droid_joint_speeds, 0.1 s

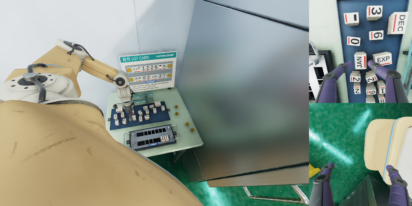R joints 8 20 -124 43 4 -21 30, -3 -303 597, 0 0 -100, 0 100 0, 126, tips 0 -74 146, 0 74 147. L joints 76 72 -118 109 -52 -17 -2, 246 441 903, 0 0 -100, 57 82 0, 35, tips 0 26 146, 0 -25 147. Torso joints 659. Base. Head 43 50. Camera 68 54 1524, 46 44 -77, 68 -73 0

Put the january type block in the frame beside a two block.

[0.00, 0.00, 0.00, 0.00, 0.00, 0.00, 0.00, 0.00, 0.000, 0.000, 0.000, 0.000, 0.000, 0.000, -0.11, -0.08, -0.02, -0.12, 0.14, 0.00, -0.05, 0.72, 0.000, 0.000, 0.000, 0.000, 0.000, 0.000, 0.000, 0.000, 0.000, 0.00, 0.00, 0.00]
